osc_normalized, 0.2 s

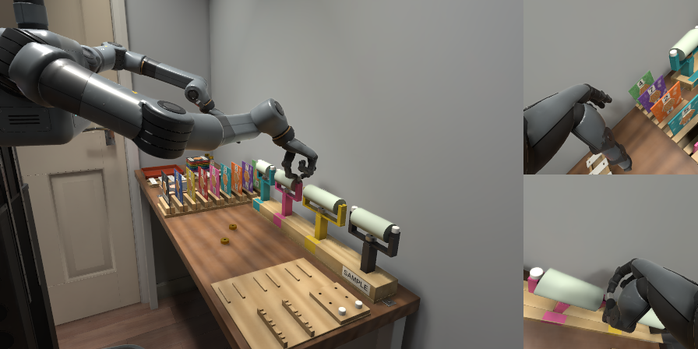R 708 -104 174, 0 0 -100, 100 -7 0, 3, tips 17 32 107, 25 57 109, 6 45 64, -14 43 56. L 564 361 208, 0 0 -100, -100 -2 0, 96, tips 17 13 122, 29 -106 123, 6 -107 125, -18 -107 121. Base. Camera 325 -980 476, 28 92 -29, 96 -28 2

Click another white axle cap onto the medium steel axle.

[0.004, -0.005, -0.019, 0.000, 0.000, 0.000, 0.99, 0.000, 0.000, 0.000, 0.000, 0.000, 0.000, 0.000, 0.000, 0.000, 0.000, 0.000, 0.000, 0.000, 0.000, 0.000, 0.000, 0.000, 0.000, -1.00, 0.000, 0.000, 0.000, 0.000, 0.000, 0.000, 0.000, 0.000, 0.000, 0.000, 0.000, 0.000, 0.000, 0.000, 0.000]
